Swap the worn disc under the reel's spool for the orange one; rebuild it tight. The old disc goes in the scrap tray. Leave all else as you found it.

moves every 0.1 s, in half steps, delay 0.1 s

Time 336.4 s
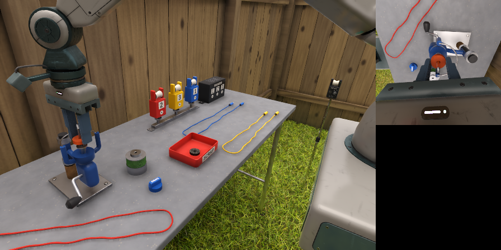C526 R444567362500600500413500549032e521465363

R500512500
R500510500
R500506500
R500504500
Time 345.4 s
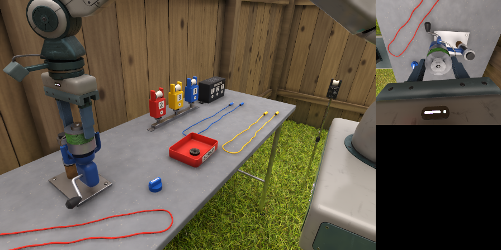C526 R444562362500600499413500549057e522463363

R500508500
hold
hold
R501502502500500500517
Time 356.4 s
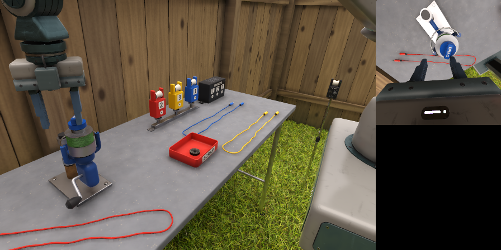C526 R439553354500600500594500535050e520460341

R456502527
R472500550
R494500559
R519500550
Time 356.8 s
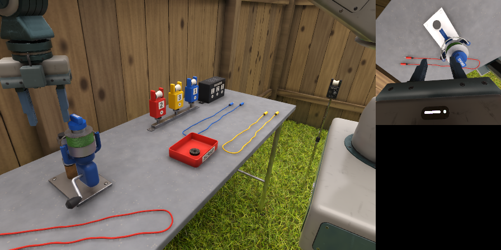C526 R432554359500600500594500535050e514468343

R537500530
R546498501
R545498477
R530500453
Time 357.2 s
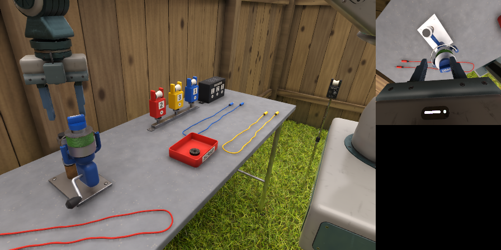C526 R439554364500600500594500535050e518463346

R510500443
R485500449
R466500468
R455502496
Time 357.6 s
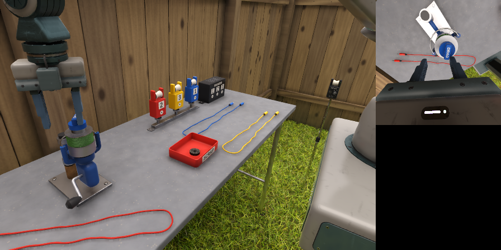C526 R439554353500600500594500535050e519461340

R455502523
R469502545
R487500557
R513500552
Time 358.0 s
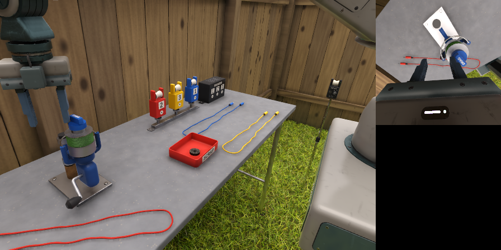C526 R432554359500600500594500535050e515468343

R533500535
R546498509
R546498481
R533500456
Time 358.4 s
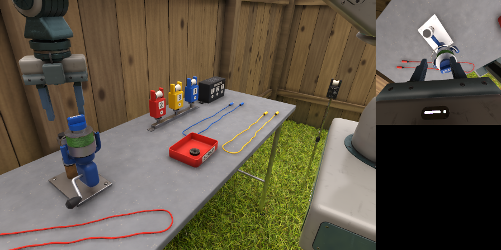C526 R439554364500600500594500535050e517464346

R516500444
R491500447
R470500462
R457502489
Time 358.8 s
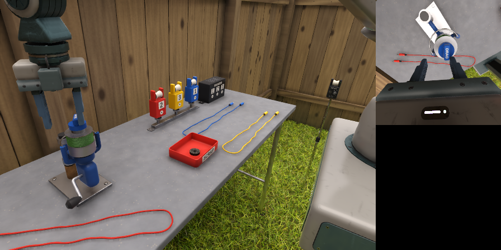C526 R440554354500600500594500535050e520459341

R455502516
R468500541
R483500552
R494500539
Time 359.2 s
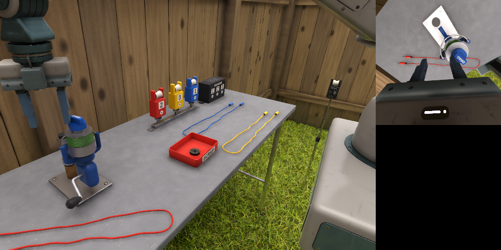C526 R433554358500600500594500535050e515468343

R499500516
hold
hold
hold
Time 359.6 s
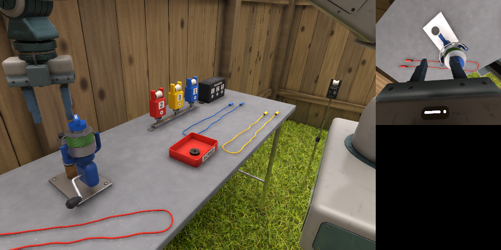C526 R432554361500600500594500535050e514469345

R508484501
R518472501500500500497
R536474501
R553490501500500500494
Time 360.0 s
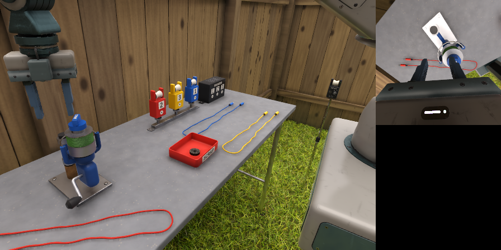C526 R435551362500600500594500535047e516466345

R550508501
R538520502
R521522502
R508516501500500500460
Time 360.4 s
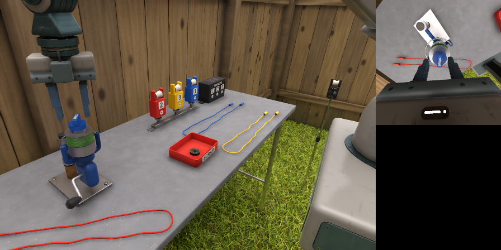C526 R444553362500600500593500535041e521458344

hold
R501504502
hold
R501504502502506499500
R501504502500540500500
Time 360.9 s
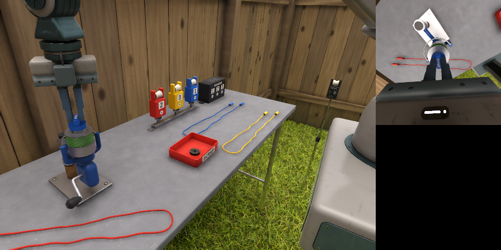C526 R444554362499600500593501536011e522458344

R501504502500574500500
R501504502500594500500
R501504502500598500500
R501504502500592500500
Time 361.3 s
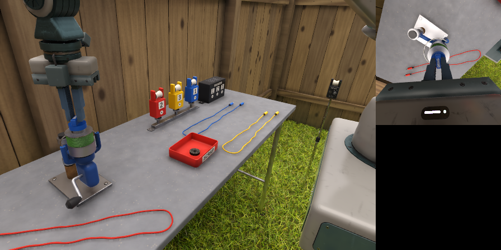C526 R444554362500600500600500493011e521458341

R501502502500582500500
R501502502500568500500
R501502502500554500500
R501502502500540500500
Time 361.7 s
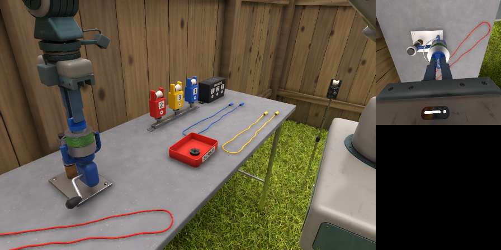C526 R444554362500600500577500437011e520460336

R501502502500530500500
R501502502500518500500
hold
hold
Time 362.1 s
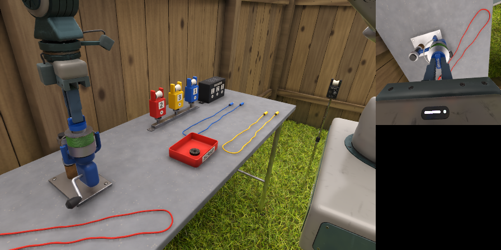C526 R444554362500600500567500426011e519460335

R501502502500506500525
R501496502
R501476502
R500446497
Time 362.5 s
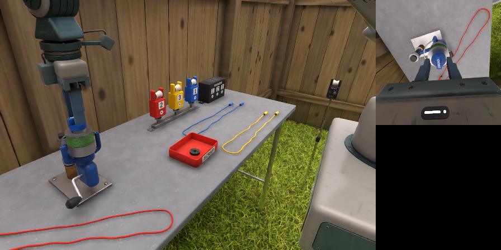C526 R444554362500600500566500425036e519460335

R508418497
R518402497
R539408492
R555424487
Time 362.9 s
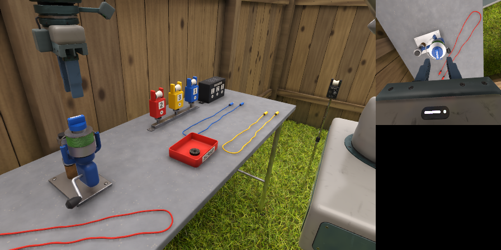C526 R447537362500600500565500424036e525453334

R553448488
R538466494
R519486496
R506496498
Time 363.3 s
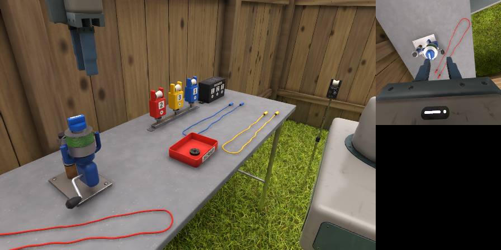C526 R456527359500600500565500424036e535443332

hold
hold
hold
hold
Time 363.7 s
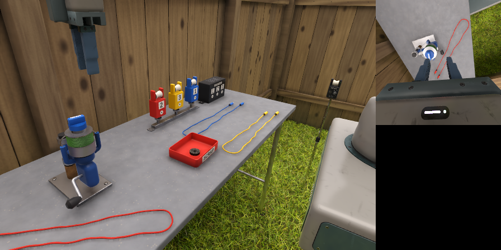C526 R456527359500600500565500424036e536442332

hold
hold
hold
hold
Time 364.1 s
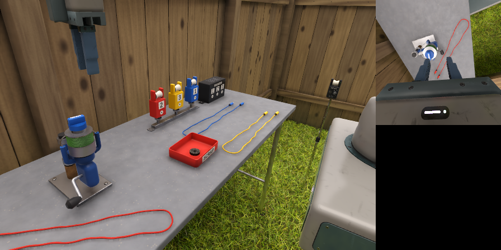C526 R456527359500600500565500424036e535442332

hold
hold
hold
hold
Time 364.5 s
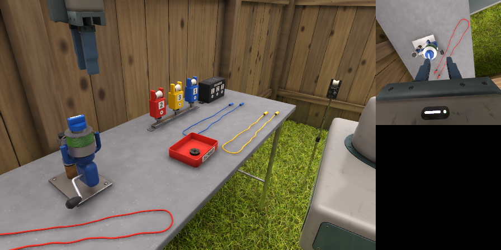C526 R456527359500600500565500424036e535442332

done
